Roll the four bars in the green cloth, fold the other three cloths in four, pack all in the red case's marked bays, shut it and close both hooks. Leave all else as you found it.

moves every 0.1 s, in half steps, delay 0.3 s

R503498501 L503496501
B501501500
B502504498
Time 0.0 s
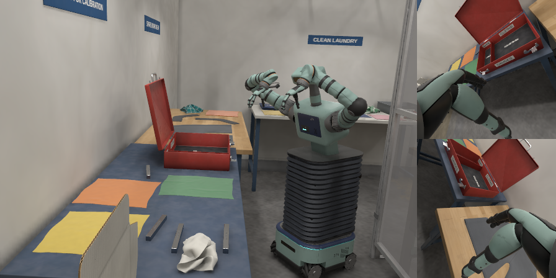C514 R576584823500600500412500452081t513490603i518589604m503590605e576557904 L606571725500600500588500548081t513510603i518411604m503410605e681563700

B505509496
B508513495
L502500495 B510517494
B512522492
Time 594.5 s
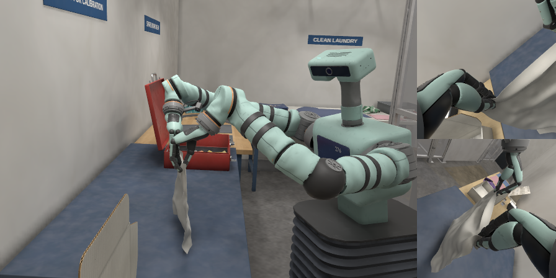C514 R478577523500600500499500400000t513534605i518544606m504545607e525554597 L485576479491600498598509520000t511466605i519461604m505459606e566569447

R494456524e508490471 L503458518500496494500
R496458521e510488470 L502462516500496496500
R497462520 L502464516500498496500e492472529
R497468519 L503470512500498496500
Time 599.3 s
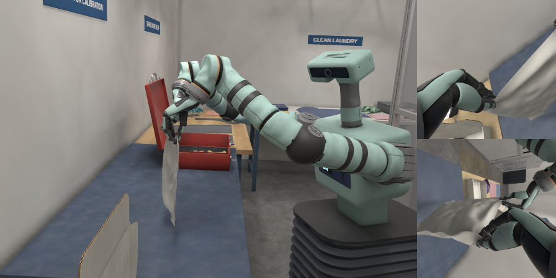C514 R470561531443581484527500404000t512534605i518545606m504545607e524558612 L481561488500600500597500525000t511465605i519461605m505459607e559555462

hold
hold
hold
B503500496
B513501484
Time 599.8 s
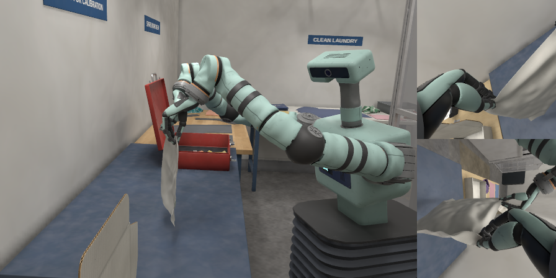C514 R470561531441579482528500404000t512534605i518545606m504545607e523559613 L480561488500600500597500525000t511465605i519461605m505459607e559555463

B526503468
B537504455
B544504446
R494504500500500500500 B546504443
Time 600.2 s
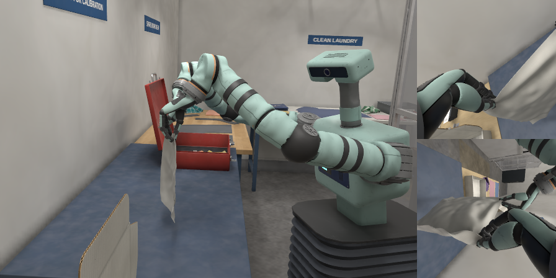C514 R467560536440579484525500403000t512534605i518545606m504545607e522559614 L476560492499600500598501522000t511465605i519461604m505459607e555555463

B544504446
B537503455
B526502468
B512501485
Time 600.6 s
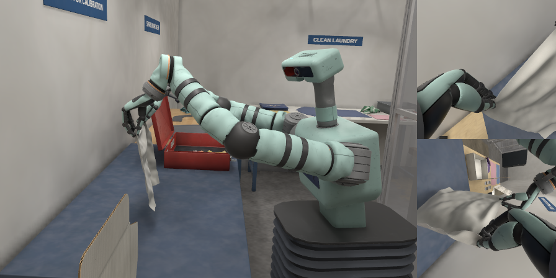C514 R445562557439579494509500400000t512534605i518545606m504545607e516560625 L447562512501600500600499506000t511465605i519461604m505459607e525555471

hold
hold
hold
L497504497
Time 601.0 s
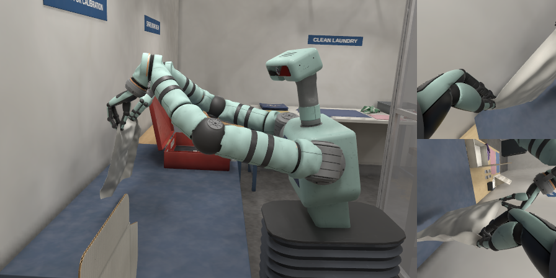C514 R438562569439579499501500400000t512534605i518545606m504545607e513559633 L436562525500600500600500498000t510465605i519461604m505458607e506555478

hold
hold
R504496500
hold
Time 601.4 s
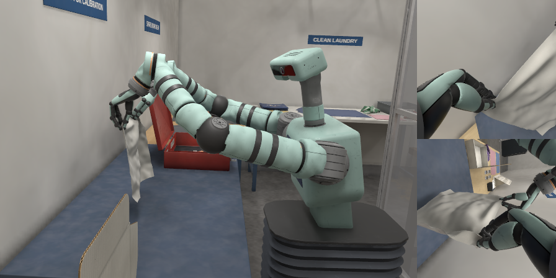C514 R439561569439579499501500400000t512534605i518545606m504545607e513559633 L438561524500600500600500498000t510465605i519461604m505458607e507555478

hold
R502498499 L504498499
hold
hold
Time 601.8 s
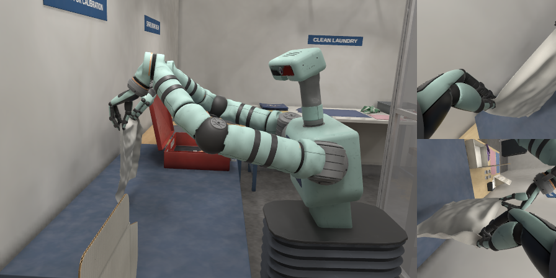C514 R439561569439579499501500400000t512534605i518545606m504545607e513559633 L438561524500600500600500498000t510465605i519461604m505458607e507555478

hold
hold
hold
hold
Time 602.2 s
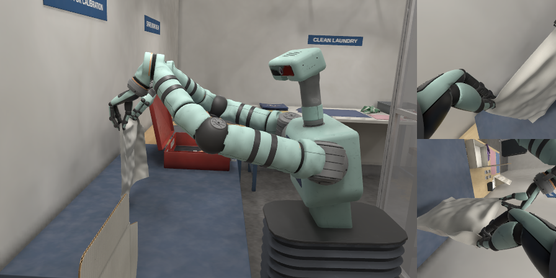C514 R439561569439579499501500400000t512534605i518545606m504545607e513559633 L438561524500600500600500498000t510465605i519461604m505458607e507555478

hold
hold
hold
hold
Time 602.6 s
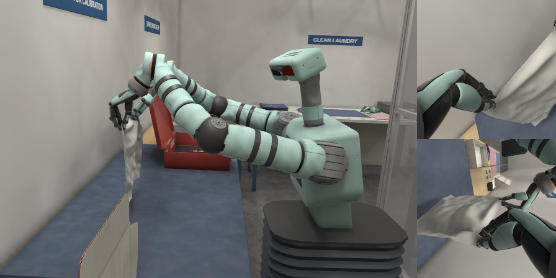C514 R439561569439579499501500400000t512534605i518545606m504545607e513559633 L438561524500600500600500498000t510465605i519461604m505458607e507555478

hold
hold
hold
hold
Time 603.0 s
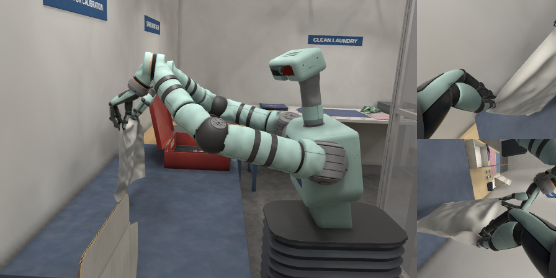C514 R439561569439579499501500400000t512534605i518545606m504545607e513559633 L438561524500600500600500498000t510465605i519461604m505458607e507555478

hold
hold
hold
hold
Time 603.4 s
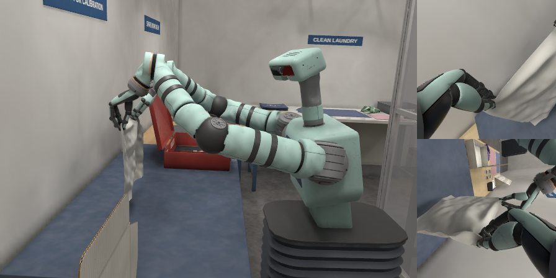C514 R439561569439579499501500400000t512534605i518545606m504545607e513559633 L438561524500600500600500498000t510465605i519461604m505458607e507555478

hold
hold
hold
hold
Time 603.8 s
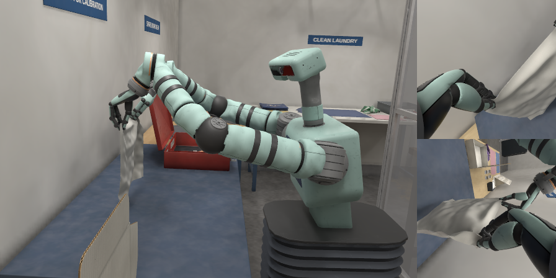C514 R439561569439579499501500400000t512534605i518545606m504545607e513559633 L438561524500600500600500498000t510465605i519461604m505458607e507555478

hold
hold
hold
hold
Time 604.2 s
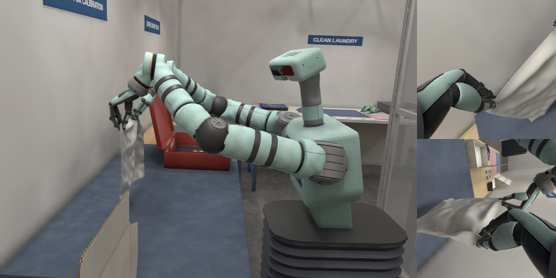C514 R439561569439579499501500400000t512534605i518545606m504545607e513559633 L438561524500600500600500498000t510465605i519461604m505458607e507555478

hold
hold
hold
hold
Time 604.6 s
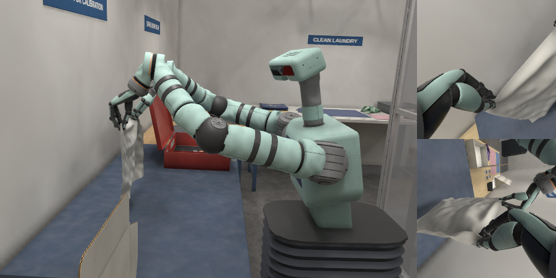C514 R439561569439579499501500400000t512534605i518545606m504545607e513559633 L438561524500600500600500498000t510465605i519461604m505458607e507555478

hold
hold
R497502499 L497502497
R489506500 L488506498
R483510500 L484510498
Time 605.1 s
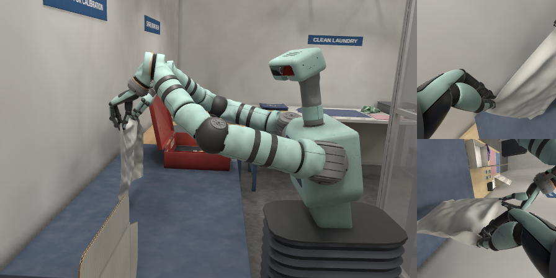C514 R439561569439579499501500400000t512534605i518545606m504545607e513559633 L438561524500600500600500498000t510465605i519461604m505458607e507555478

R481512501 L482512499
R480514499 L480514499
R483514500 L482514499
R487514501 L487514499
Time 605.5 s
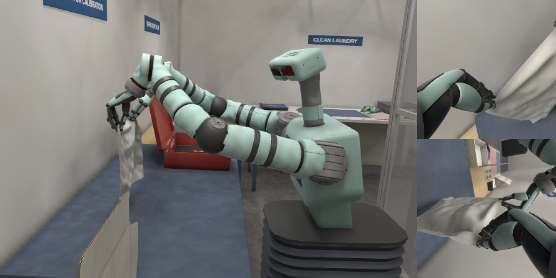C514 R436562569439579499501500400000t512534605i518545606m504545607e512560631 L435562524500600500600500498000t510465605i519461604m505458607e506556480

R493514499 L493516499
R502518499 L501518497
R509520501 L507520497
R513520501 L514522499
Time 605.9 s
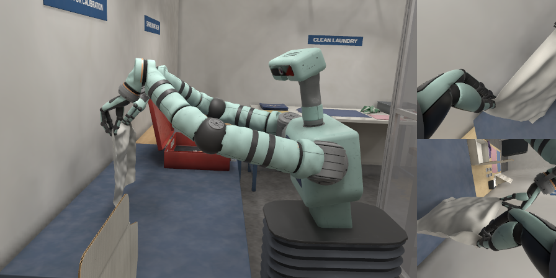C514 R432566569439579499502500400000t512534605i518545606m504545607e511562629 L431566525500600500600500498000t510465605i519461604m505458607e506557483

R517520500 L520522496
R522522500 L522522496
R525520499 L525520497
R528518500 L529516497
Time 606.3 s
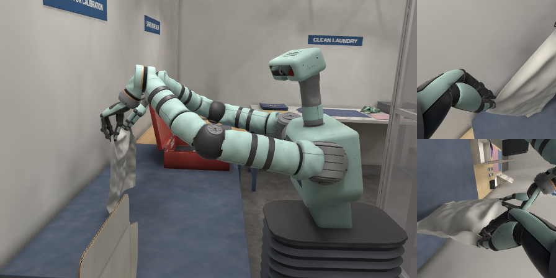C514 R432570569438579499501500400000t512534605i518545606m504545607e511565631 L431570525500600500600500498000t510465605i519461604m505458607e505560480

R532512500 L533514497
R539510500 L538512498
R542510498 L542512496
R545512499 L544510497
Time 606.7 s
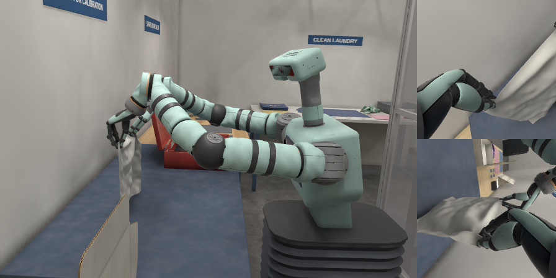C514 R437576569438579499501500400000t512534605i518545606m504545607e513568636 L436576524499600500600501498000t510465605i519461604m505458607e506565474

R545512499 L546512497
R545514499501500497500 L546514497
R545516499 L547516498
R548518500500500494500 L549518498
